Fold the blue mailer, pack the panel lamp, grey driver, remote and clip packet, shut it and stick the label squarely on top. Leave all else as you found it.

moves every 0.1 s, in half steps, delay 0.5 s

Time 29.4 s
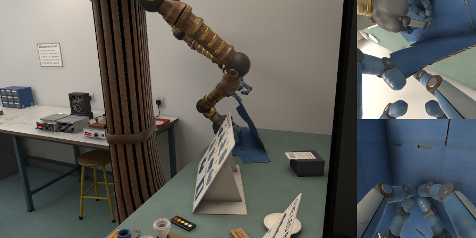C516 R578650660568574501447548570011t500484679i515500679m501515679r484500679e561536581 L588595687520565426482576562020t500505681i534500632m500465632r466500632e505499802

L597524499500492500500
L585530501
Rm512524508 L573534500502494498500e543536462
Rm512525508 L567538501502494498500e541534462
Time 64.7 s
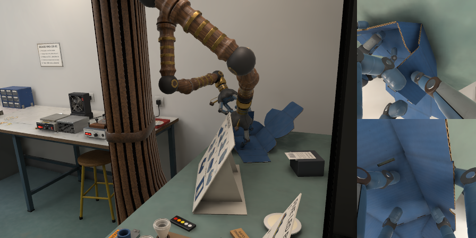C516 R575647656490594532461467586090t500446678i556500678m500555679r444500679e558529546 L583625699535577446466564569014t500499679i534500632m500465632r401500679e483566665

L518486590500516500500
L506514592498508500500
L501532583500514500500
L501542570502526498500
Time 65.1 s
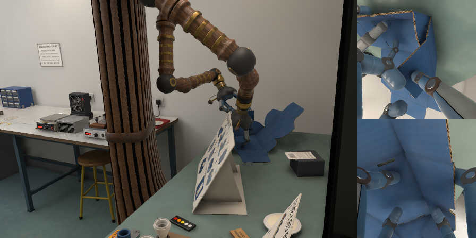C516 R575647656490594532461467586089t500446678i556500678m500555679r444500679e558529546 L584618698540577450461564566015t500500679i534500632m500465632r401500679e482565661

Rt500487503 L503554564502532500500
L504564562502532502500
L505574554502532502500
L506582544500528502500
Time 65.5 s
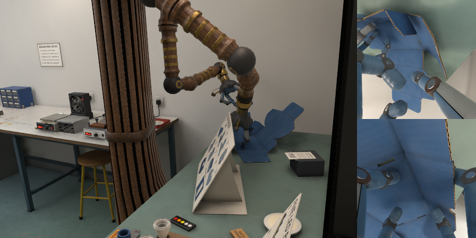C516 R575647656490594532461467586090t500446678i556500678m500555679r444500679e558529546 L587615717532577444469564571015t500500679i534500632m500465632r401500679e490570684

L514588530500524502500e538480588
L521586517500522502500
L511552509502512502500
L504516499
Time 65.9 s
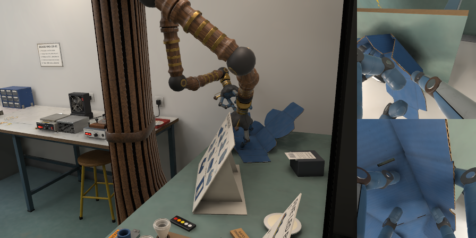C516 R575647656491594532461467586090t500446678i556500678m500555679r444500679e558529546 L588626732519577439486564576015t500500679i534500632m500465632r401500679e497570705

hold
hold
hold
L500498498500500500500
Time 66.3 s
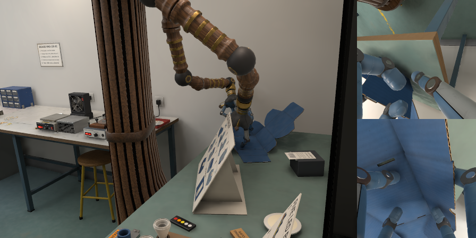C516 R575647656491594532461467586090t500446678i556500678m500555679r444500679e558529546 L590643739506576435499565576015t500500679i534500632m500465632r401500679e506566725

L499508492498502502500
L499524478496506503500
L499526462496506503500
Rt500488504 L499512450496504503500
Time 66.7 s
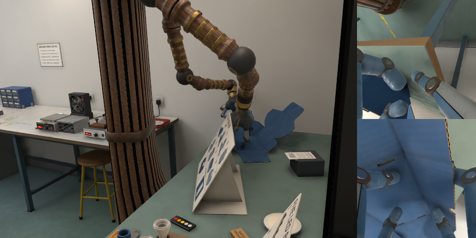C516 R575647656491594532461467586090t500446678i556500678m500555679r444500679e558529546 L591648739504577436502564577015t500500679i534500632m500465632r401500679e507565726

L500500443494500501500
L503494445492500499500
Rt500487503 L505492445492502499500
L509492446492502499500
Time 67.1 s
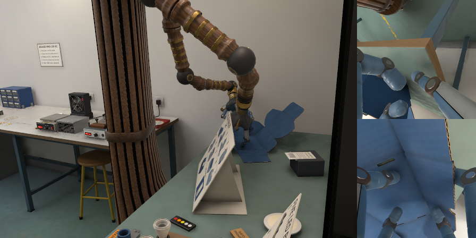C516 R575647656490594532461467586090t500446678i556500678m500555679r444500679e558529546 L591650737501576434502565576015t500500679i534500632m500465632r401500679e509565727

L513494448494504501500
L515494448494508501500
Rt500487502 L518492453492512501500
L519494461490514501500
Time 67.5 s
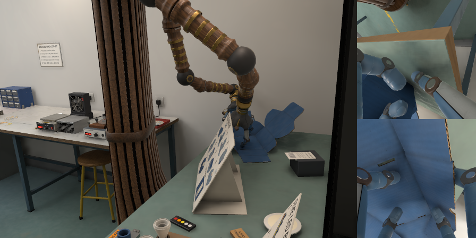C516 R575647656491594532461467586089t500446679i556500678m500555679r444500679e558529546 L591651726500573431503569572015t500500679i534500632m500465632r401500679e508566722

L522494467488514504500
L522494467488516504500
R500510500508504503500 L520494467490518503500
R504510499513512504500 L520494467492520501500
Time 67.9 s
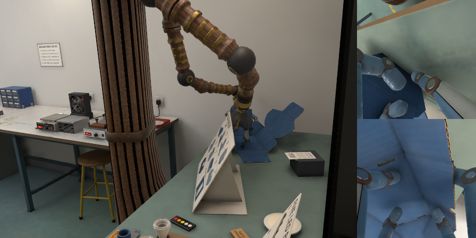C516 R575647656491594531461467586089t500446679i556500678m500555679r444500679e558529546 L594650714496569428505572569015t500500679i534500632m500465632r401500679e509566720

R506508499515518506500 L518492465496520501500
R508508499515522508500 L509492462498520500500
R508508499517522508500i500500501 L496494468500516498500
R508508499517522506500 L484496484501508496500
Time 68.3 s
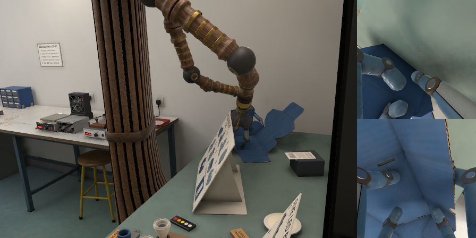C516 R575647656491594532461467586090t500446678i556500678m500555679r444500679e558529546 L599649706486562423511578561015t500500679i534500632m500466632r401500679e519562726

R506508499515522506500 L475498495501502494500
R506508499515522504500i498500500 L471498498501500494500r500499500
R506508499515522504500 L471498498503500494500
R506508499517522504500 L473498498503500494500r501498501
